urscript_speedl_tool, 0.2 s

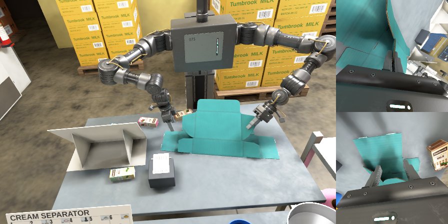R -51 814 877, 21 98 -2, 6 0 100, 60. L 351 801 805, -69 68 -26, -61 -73 -31, 4. Base. Camera 1685, -6 63 77, 100 9 0

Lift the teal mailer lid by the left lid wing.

speedl(in_tool([0.000, 0.000, 0.000, 0.00, 0.00, 0.00]), a=5) # right
rq_move(116) # right
speedl(in_tool([0.069, 0.086, -0.041, 0.14, -0.44, -0.86]), a=5) # left
rq_move(255) # left
set_base([0.000, 0.000, 0.00])
